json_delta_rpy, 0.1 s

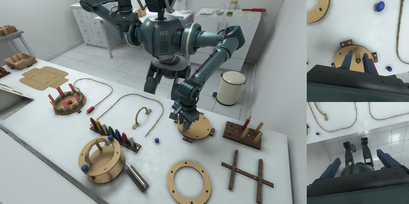R 281 -66 1105, 0 0 -100, 0 -100 0, 110. L 530 350 844, 0 0 -100, -51 -86 0, 32. Base. Camera 955 458 1407, -61 -38 -69, -47 88 -7

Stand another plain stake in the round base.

{"left": {"position": {"x": 0.0, "y": 0.1, "z": 5.1}}}
